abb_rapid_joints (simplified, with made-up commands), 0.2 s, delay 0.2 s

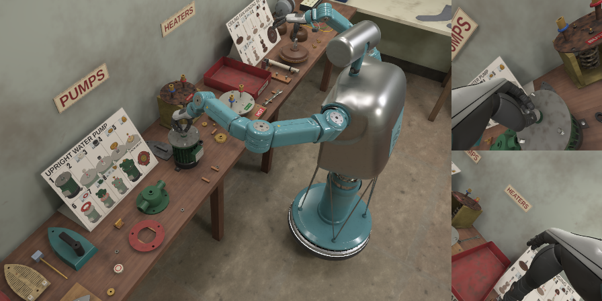R joints 75 62 -28 127 60 -80 38, 542 -270 339, 41 9 -91, 89 19 42, 96, tips 15 -12 123, 21 106 124, 4 106 125. L joints 121 57 -110 78 75 -60 45, 653 441 200, 0 0 -100, -94 -34 0, 8, tips 16 -36 123, 23 -57 124, 6 -61 125. Torso joints 209. Base. Camera -118 1330 1347, 36 -57 -74, -85 -53 0
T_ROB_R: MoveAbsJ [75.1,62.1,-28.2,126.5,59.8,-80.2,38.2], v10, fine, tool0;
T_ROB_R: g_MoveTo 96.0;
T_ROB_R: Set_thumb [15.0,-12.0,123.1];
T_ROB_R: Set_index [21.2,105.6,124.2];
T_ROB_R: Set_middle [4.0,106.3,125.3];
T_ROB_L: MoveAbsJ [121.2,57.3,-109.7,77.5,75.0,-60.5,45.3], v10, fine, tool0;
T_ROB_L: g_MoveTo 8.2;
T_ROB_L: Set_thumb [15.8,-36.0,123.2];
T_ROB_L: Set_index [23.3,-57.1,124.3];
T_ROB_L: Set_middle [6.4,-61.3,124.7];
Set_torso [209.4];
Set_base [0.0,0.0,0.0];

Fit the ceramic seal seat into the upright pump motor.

T_ROB_L: MoveAbsJ [121.3,57.2,-109.5,77.4,75.2,-60.8,45.0], v10, fine, tool0;
T_ROB_L: g_MoveTo 0.0;
T_ROB_L: Set_thumb [14.7,-38.6,123.1];
T_ROB_L: Set_index [23.3,-57.3,124.9];
T_ROB_L: Set_middle [5.9,-56.8,124.4];
